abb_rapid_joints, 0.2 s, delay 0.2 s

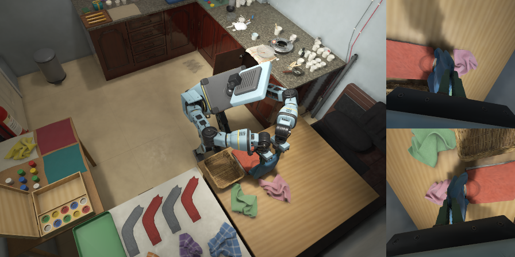R joints 142 12 -85 66 93 -93 -40, 639 -43 990, 23 9 -97, -97 -8 -24, 7. L joints 152 14 -102 70 103 -88 -30, 633 79 991, 24 3 -97, 97 10 24, 7. Torso joints 277. Base. Camera 1058 -762 2361, -50 27 -83, 44 90 3
T_ROB_R: MoveAbsJ [141.7,11.9,-84.7,66.0,93.4,-92.6,-39.9], vmax, fine, tool0;
T_ROB_R: g_MoveTo 7.2;
T_ROB_L: MoveAbsJ [151.8,13.9,-101.6,69.7,103.5,-88.2,-30.1], vmax, fine, tool0;
T_ROB_L: g_MoveTo 7.1;
Set_torso [276.7];
Set_base [0.0,0.0,0.0];

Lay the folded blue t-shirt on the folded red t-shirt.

T_ROB_R: MoveAbsJ [141.2,17.0,-84.8,79.1,90.7,-90.3,-32.2], vmax, fine, tool0;
T_ROB_R: g_MoveTo 5.5;
T_ROB_L: MoveAbsJ [153.1,17.7,-102.0,81.8,100.0,-84.8,-22.0], vmax, fine, tool0;
T_ROB_L: g_MoveTo 6.7;
Set_base [0.0,0.2,0.0];
